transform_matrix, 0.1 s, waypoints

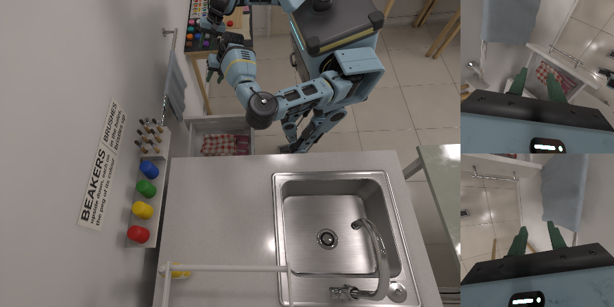R 486 -191 1132, 47 14 -87, 88 1 48, 41. L 480 15 1127, 47 -8 -88, -88 -3 -47, 40. Base. Camera 455 822 1975, 2 -46 -89, -98 18 -11
right matrix: -0.080 0.877 0.474 0.486 0.990 0.015 0.140 -0.191 0.115 0.481 -0.869 1.132; gripper: 0.041
left matrix: -0.012 -0.881 0.473 0.480 -0.997 -0.026 -0.075 0.015 0.079 -0.472 -0.878 1.127; gripper: 0.040
base: 0.000 0.000 0.000

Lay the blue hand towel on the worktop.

right matrix: -0.029 0.867 0.497 0.560 0.995 -0.024 0.099 -0.212 0.098 0.498 -0.862 1.135
left matrix: -0.068 -0.865 0.497 0.557 -0.997 0.035 -0.075 0.004 0.048 -0.500 -0.865 1.126
